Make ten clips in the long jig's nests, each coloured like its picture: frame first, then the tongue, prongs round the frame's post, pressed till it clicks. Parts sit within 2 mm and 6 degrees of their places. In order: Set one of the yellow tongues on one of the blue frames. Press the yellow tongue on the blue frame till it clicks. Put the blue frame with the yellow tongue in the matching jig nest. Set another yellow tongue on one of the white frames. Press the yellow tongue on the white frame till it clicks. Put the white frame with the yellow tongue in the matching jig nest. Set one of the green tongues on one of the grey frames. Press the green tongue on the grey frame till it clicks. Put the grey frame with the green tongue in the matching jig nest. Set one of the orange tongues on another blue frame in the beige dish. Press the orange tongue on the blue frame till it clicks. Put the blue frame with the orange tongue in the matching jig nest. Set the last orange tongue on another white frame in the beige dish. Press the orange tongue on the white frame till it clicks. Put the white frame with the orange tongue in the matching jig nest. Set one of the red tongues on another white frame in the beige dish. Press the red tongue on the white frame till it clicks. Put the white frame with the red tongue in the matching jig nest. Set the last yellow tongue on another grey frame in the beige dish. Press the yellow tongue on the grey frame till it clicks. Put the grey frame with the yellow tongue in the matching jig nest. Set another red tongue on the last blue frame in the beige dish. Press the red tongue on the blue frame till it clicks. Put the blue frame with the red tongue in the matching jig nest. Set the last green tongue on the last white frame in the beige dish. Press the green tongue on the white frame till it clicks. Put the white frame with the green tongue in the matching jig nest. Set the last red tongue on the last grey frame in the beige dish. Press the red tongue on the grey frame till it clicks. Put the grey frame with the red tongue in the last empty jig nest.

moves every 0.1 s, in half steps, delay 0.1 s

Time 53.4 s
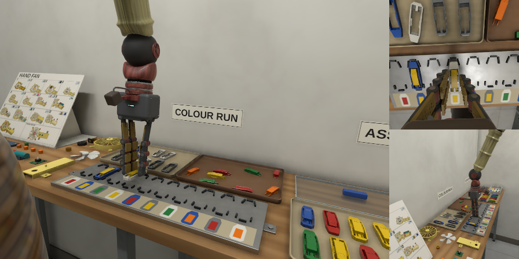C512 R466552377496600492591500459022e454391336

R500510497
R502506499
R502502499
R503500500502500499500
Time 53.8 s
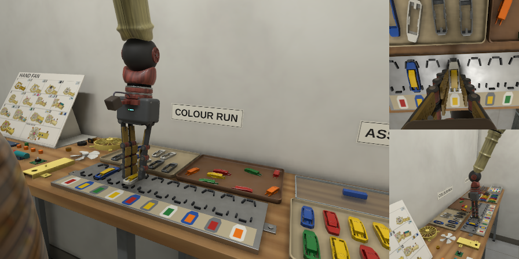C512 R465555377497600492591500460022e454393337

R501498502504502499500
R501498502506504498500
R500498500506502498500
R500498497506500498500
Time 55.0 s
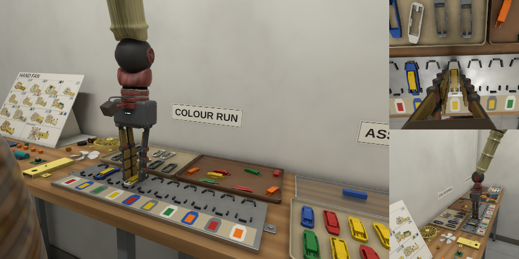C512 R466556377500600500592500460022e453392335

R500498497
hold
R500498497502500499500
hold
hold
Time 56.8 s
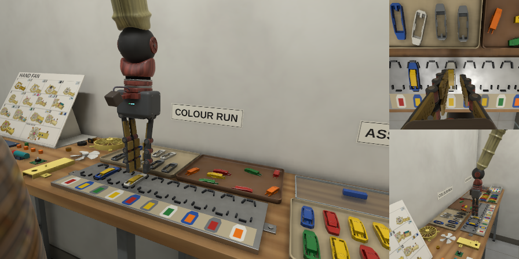C512 R471550378501600500595500468024e456389332

R610488533500452500500
R617490532500448500500
R621490532500446500500
R621494532502446499500
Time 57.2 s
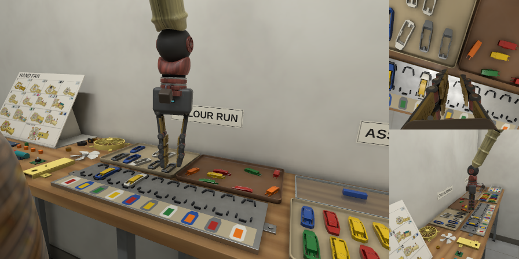C512 R490548384500600500600500496024e466391333

R622498533502444499500
R622502533502444499500
R622504536502446499500
R618506534500446497500
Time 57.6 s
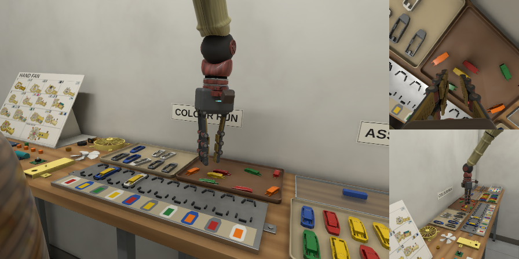C512 R519548392499600500592501540024e483402336

R610508530500450497500
R595510526502456499500
R569510518502468499500
R544510512502478496500
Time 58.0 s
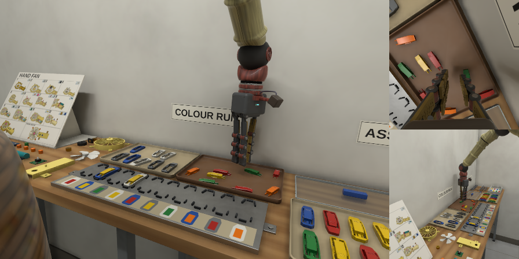C512 R541551399499600499573501568024e493412338

R519504506
R504498502502496499500
hold
hold
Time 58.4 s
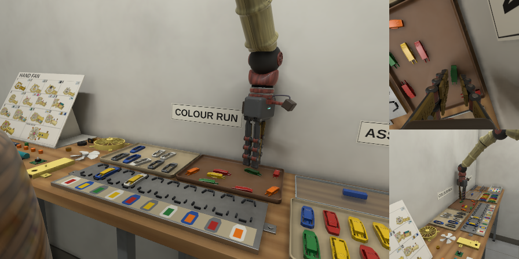C512 R545552400499600500568501573024e495414338

hold
hold
R497496500
R496496501
hold
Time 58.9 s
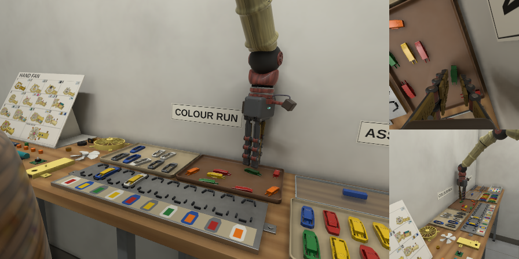C512 R545552400500600500568500573024e495414338

hold
hold
R494508499
R491518502500498500500
R493520500
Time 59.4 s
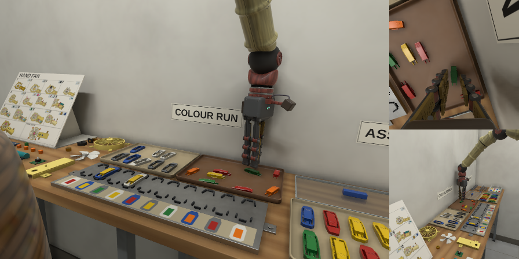C512 R545553400500600500568500573024e495416339

R497514500
R499510498
R498508497
hold
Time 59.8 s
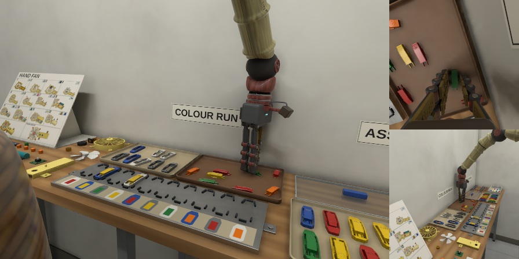C512 R544557401499600500567501574024e495418340

hold
R498496501502500499484
hold
hold
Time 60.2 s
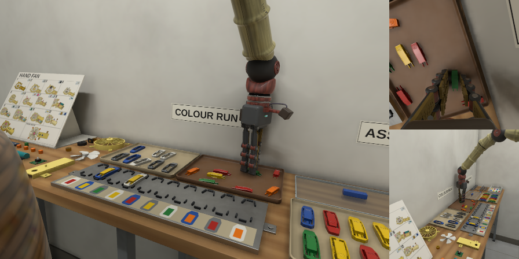C512 R544558401500600500567500574024e495418340

hold
hold
hold
hold
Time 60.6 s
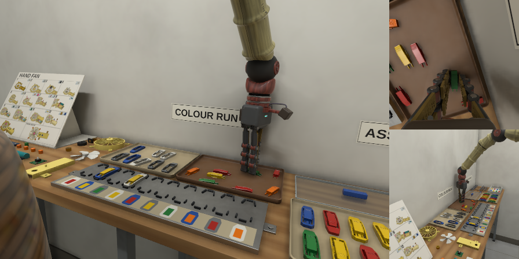C512 R544558401500600500567500574014e495418340

hold
hold
hold
hold
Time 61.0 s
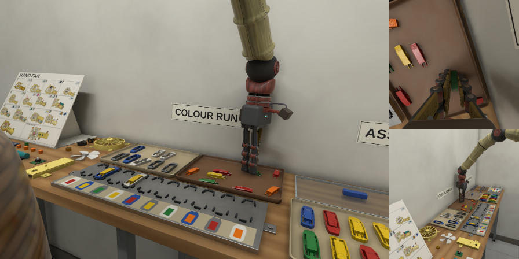C512 R544558401500600500567500574013e495418340

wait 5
R498476497
R496460498500502500500
R480458500500512500500
R454474499498524501500
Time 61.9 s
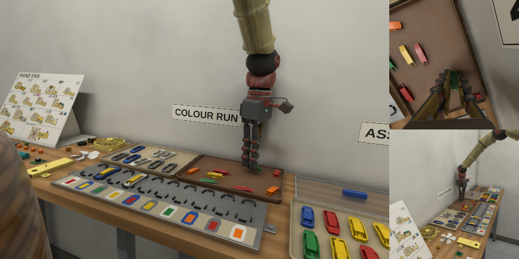C512 R543552401500600501570500572013e493413339

R423480500500542503500
R400482503501556504500
R380484503499568506500
R368490501499576506500
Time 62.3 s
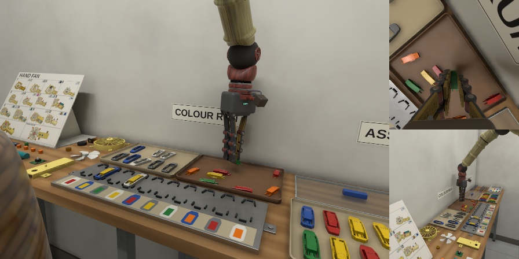C512 R524549402498600501591501541013e484406339

R364496502499578508500
R366504501499578508500
R378508501499572508500
R393512500498562507500
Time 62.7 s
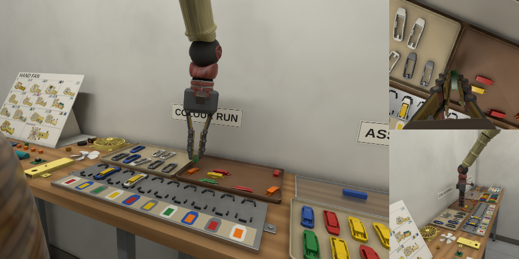C512 R500550402495600502600505493013e474401340

R421512502498546507500
R447514500499532506500
R476508498501518504500
hold
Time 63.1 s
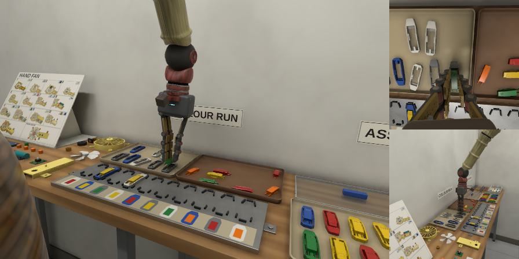C512 R484553403493600503592508463013e465400342

hold
hold
hold
hold
hold
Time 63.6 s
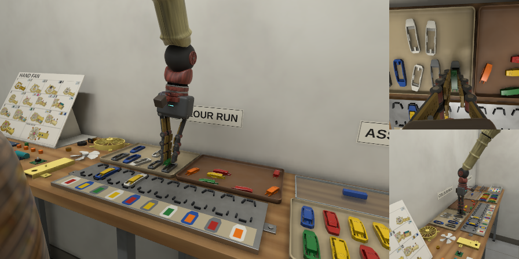C512 R484553403492600503592509462013e465400342

R503496498
Re506506515
hold
hold
hold
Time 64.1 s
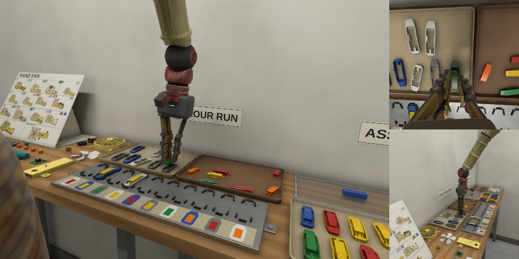C512 R485553403492600503592509462013e466400343

R500504497500498500500
R499512496
R499514496
R502508499
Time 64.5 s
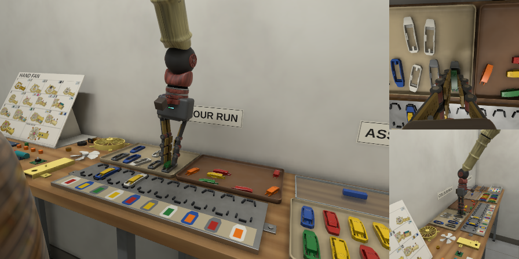C512 R484555403492600503593508463013e466402344

R503502498
hold
R504502495
R504500495
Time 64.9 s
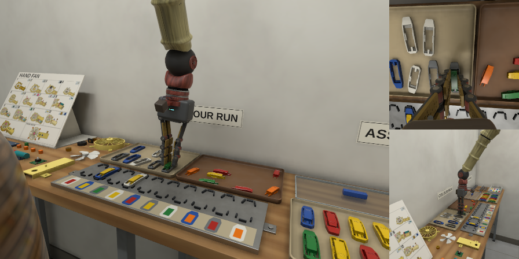C512 R485556403492600503593509463013e466402344

R505500494
R505500494
hold
hold
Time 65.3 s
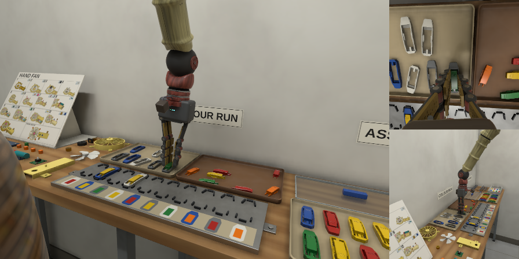C512 R485556402492600503593509463013e467402344

hold
R499498496500500500510
R499498496500500500505
hold
hold
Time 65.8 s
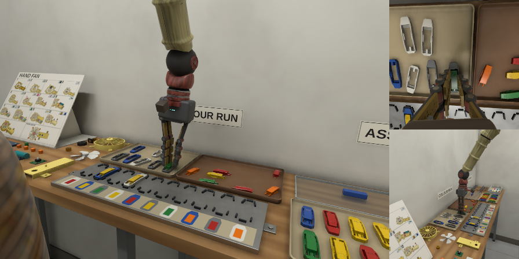C512 R485556402492600503593509463013e467402343

hold
hold
hold
R502490499
R502486499
